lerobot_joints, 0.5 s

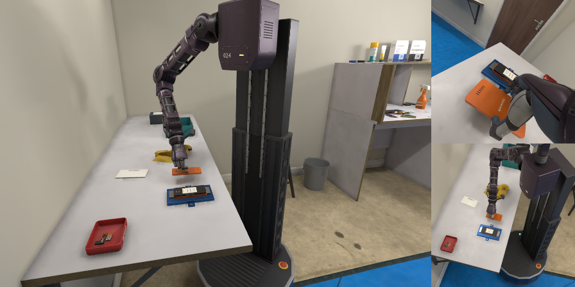R joints 10 57 -76 99 28 -10 16, 235 -158 806, -12 11 -99, 65 76 0, 33, tips 13 8 95, 13 70 94, 6 38 53, -8 36 47, -18 35 43. Torso joints 851. Base. Camera 858 509 1257, -73 -59 -34, -63 78 -1
{"j1.pos": 9.6, "j2.pos": 56.9, "j3.pos": -76.5, "j4.pos": 98.9, "j5.pos": 27.5, "j6.pos": -9.7, "j7.pos": 16.3, "grip.pos": 41, "thumb_x.pos": 13.4, "thumb_y.pos": 8.0, "thumb_z.pos": 95.1, "index_x.pos": 13.2, "index_y.pos": 69.8, "index_z.pos": 93.7, "middle_x.pos": 5.6, "middle_y.pos": 37.9, "middle_z.pos": 52.6, "ring_x.pos": -8.1, "ring_y.pos": 35.9, "ring_z.pos": 46.8, "little_x.pos": -18.3, "little_y.pos": 34.6, "little_z.pos": 42.8, "t1.pos": 850.9, "forward.pos": 0.0, "left.pos": 0.0, "turn_left.pos": 0.0}

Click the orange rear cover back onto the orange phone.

{"j1.pos": 26.6, "j2.pos": 44.4, "j3.pos": -87.5, "j4.pos": 90.7, "j5.pos": 39.6, "j6.pos": -10.8, "j7.pos": 15.7, "grip.pos": 23, "thumb_x.pos": 13.7, "thumb_y.pos": 15.0, "thumb_z.pos": 94.2, "index_x.pos": 13.8, "index_y.pos": 63.1, "index_z.pos": 92.8, "middle_x.pos": 5.6, "middle_y.pos": 38.0, "middle_z.pos": 52.5, "ring_x.pos": -8.2, "ring_y.pos": 36.1, "ring_z.pos": 46.6, "little_x.pos": -18.0, "little_y.pos": 34.6, "little_z.pos": 42.8, "t1.pos": 850.9, "forward.pos": -0.2, "left.pos": 0.1, "turn_left.pos": 0.0}
